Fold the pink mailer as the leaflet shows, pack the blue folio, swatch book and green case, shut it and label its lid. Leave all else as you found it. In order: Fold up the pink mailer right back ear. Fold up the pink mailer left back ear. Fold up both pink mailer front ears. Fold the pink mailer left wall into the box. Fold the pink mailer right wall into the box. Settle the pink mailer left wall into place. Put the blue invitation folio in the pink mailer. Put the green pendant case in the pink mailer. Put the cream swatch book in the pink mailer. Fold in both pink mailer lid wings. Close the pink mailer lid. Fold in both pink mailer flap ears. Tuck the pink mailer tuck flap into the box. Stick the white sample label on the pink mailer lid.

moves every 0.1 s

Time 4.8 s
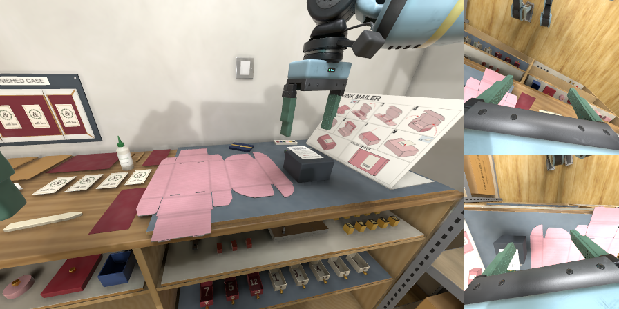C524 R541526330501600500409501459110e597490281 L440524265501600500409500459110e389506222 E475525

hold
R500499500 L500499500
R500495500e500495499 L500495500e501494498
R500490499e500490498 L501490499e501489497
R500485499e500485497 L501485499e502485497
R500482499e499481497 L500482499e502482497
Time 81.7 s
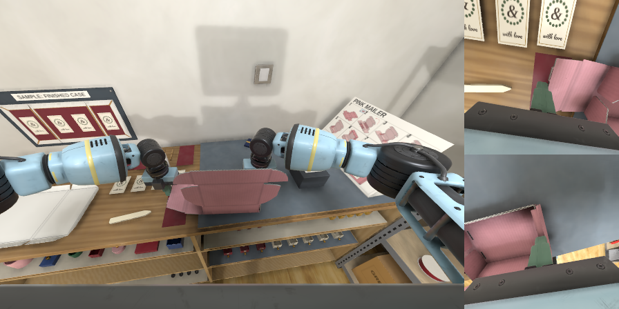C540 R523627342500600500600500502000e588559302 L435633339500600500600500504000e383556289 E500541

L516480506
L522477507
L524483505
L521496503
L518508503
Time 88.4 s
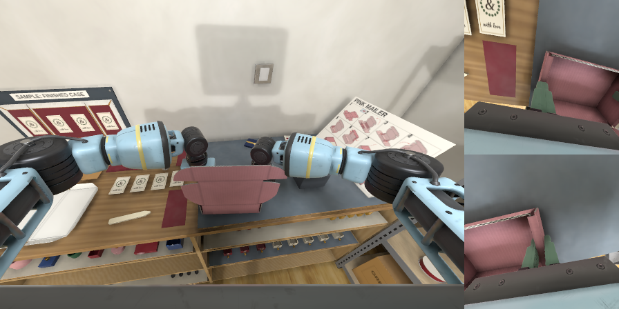C541 R524636342500600500600500504012e588563301 L470624341500600499600500504000e406554302 E500541

L464472499501496500500e470481487
L456475499500480500500e467482483
R500500500 L456474501500464500500e469485482
R500498500 L459472501499456500500e472486483
R500496499500501500500 L461472498499454500500e474487482
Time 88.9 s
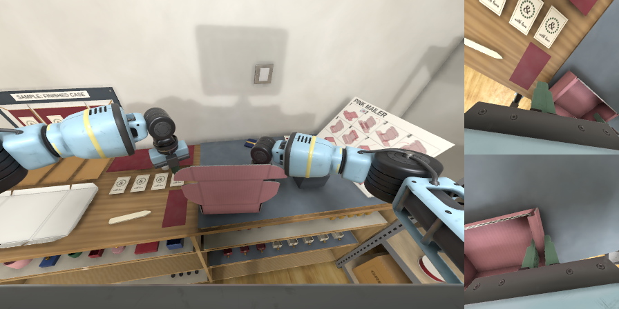C541 R525635343500600500600500504012e588563301 L447607342500600500584500555000e390546293 E500541

R500495492500508500500 L467477485500455500500e472489478
R500495486500515500500 L473484470500455500500e470492474
R499499478499521500500 L477496459499454500500e469498472
R498500475499526501500 L481501455500454500500e470500470
R494500473500529501500 L485503453500455500500e473501469
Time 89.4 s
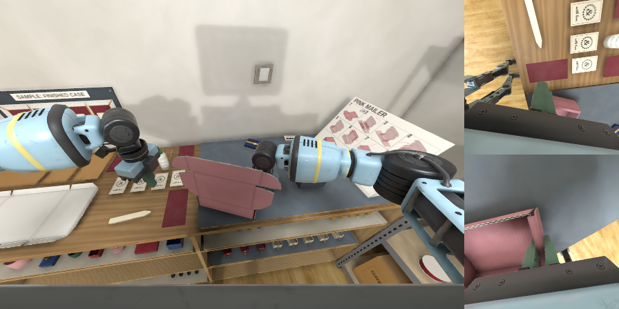C541 R524633333500600500595501469012e592563300 L434602323500600501515499599000e374542279 E500541

R490501471500532500500 L487503451499454499500e475502468
R484501469499536500500 L489503450499454499500e478503468
R479502469499538500500 L491504454499458500500e481504471
R474499472499539500500 L495502472500474500500e489502482
R469502474499541501500 L499503490499490500500
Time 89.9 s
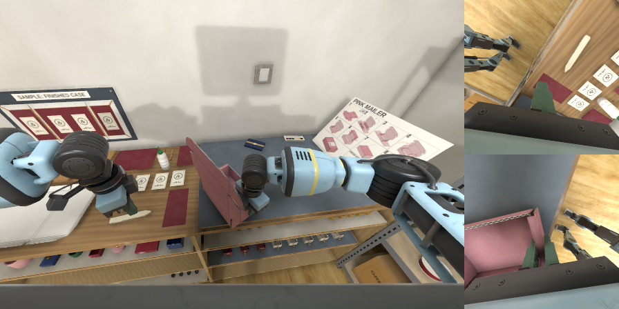C540 R513634318500600500553500415012e589566301 L429603303500600501451499587000e363544265 E500541

R465502480500543501500
R461500486500544500500 L500500501
R460501491499543500500
R458500496500543500500
R459500504501543500500
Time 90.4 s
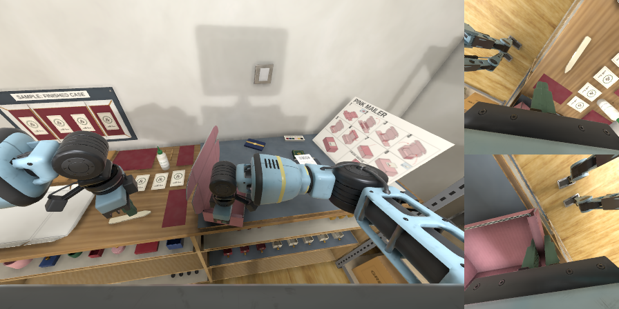C541 R492634312500600500475500403012e570573303 L429603303500600500450500587000e363544264 E500541

R461500510501543501500
R465501515500541501500
R468500519500539500500e464500497
R473500521500536500500e467498497
R478500523501534500500e470498496 L500500500
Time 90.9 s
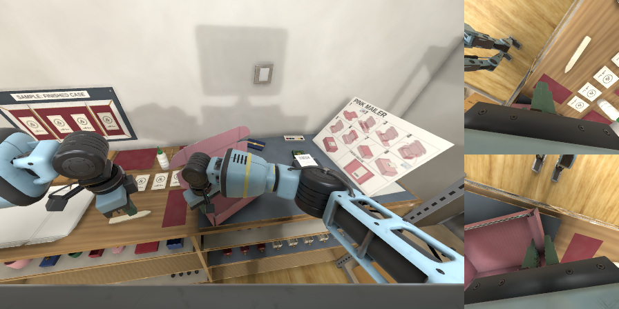C541 R475634322500600500417500445012e550575302 L429603303500600500450500587000e363544264 E500541

R483502523500531500500e474499496
R487500523501527500500
R492502520501523500500
R494503516501519500500
R497506509500511500500
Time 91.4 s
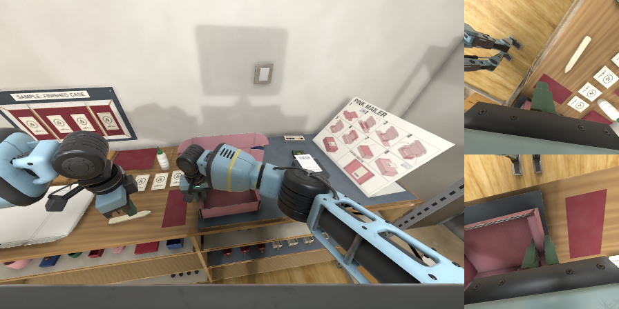C541 R469635332500600500401500486012e539575299 L429603303500600500450500587000e363544264 E500541

R499506504500504499524
R500504501
R501503500500500500500
hold
R500500500
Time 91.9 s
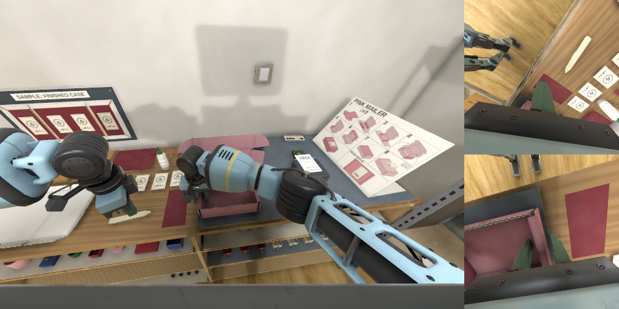C541 R469636333501600500401500487036e538575299 L429603303500600500450500587000e363544264 E500541

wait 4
L500500499
hold
hold
hold
R500478500
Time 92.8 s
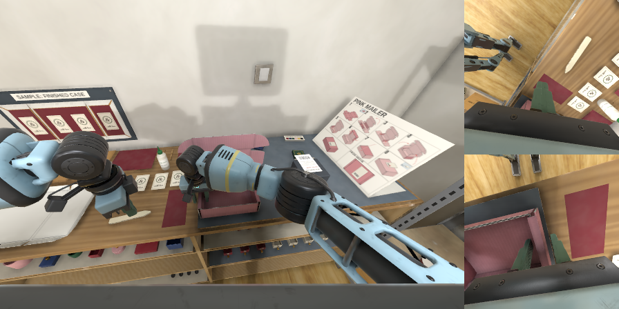C541 R469636333500600500401500487036e538575299 L429603302500600500450500587000e363544264 E500541

R502457500
R510450499
R520458496e526482511
R534471494
R545483493
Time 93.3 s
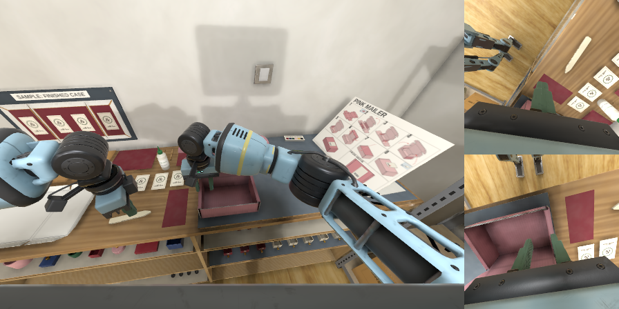C541 R475616332500600501401500487036e549567304 L429603302500600500450500587000e363544264 E500541

R550492492
R551494491
R552495491
R552496491e551500494
R551496491500500500500e552491492
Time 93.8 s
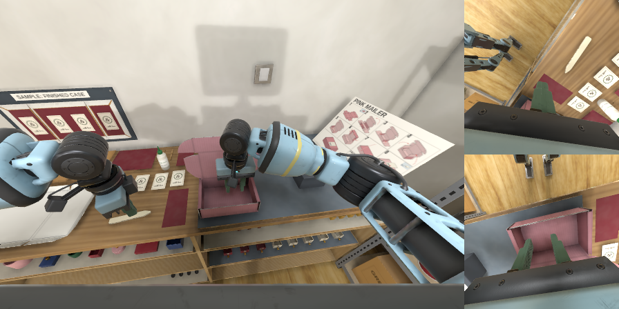C541 R504611326500600500401500487036e577569303 L429603302500600500450500587000e363544264 E500541

R551495491e551485490
R551495491e549488486
R551495491 L500500500
R551495492
R551495492
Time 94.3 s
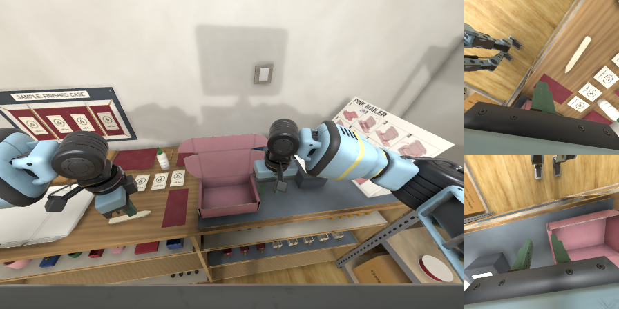C541 R532608322500600501401500487036e603564294 L429603302500600500450500587000e363544264 E500541

R551495491
R551494491
R551495492
R550495492
R550495491e533488464
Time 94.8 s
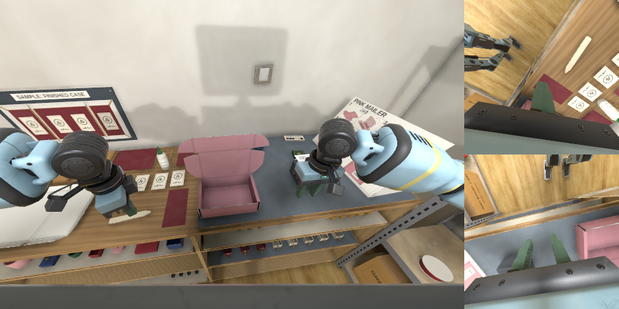C541 R559605317500600500401500487036e625561277 L429603302500600500450500587000e363544264 E500541

R547495492
R530496495
hold
R500500500
hold
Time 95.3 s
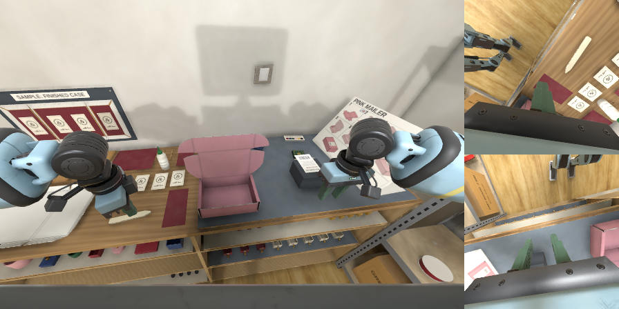C541 R572604314500600500401500487036e633558267 L429603302500600500450500587000e363544264 E500541

hold
B499498502
B498495506
B498492511
B497489516
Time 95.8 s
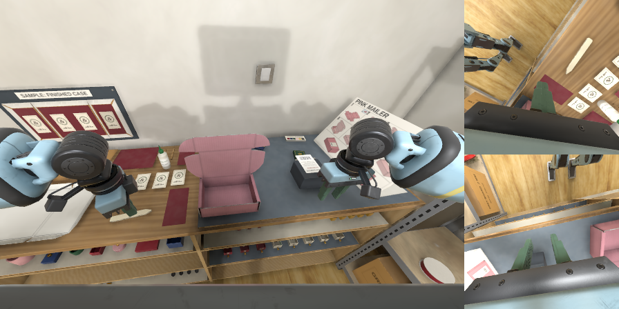C541 R572604314500600500401500487036e633558267 L429603302500600500450500587000e363544264 E500541

B496486520
B495483524
B494480528
B493477532
B493475535
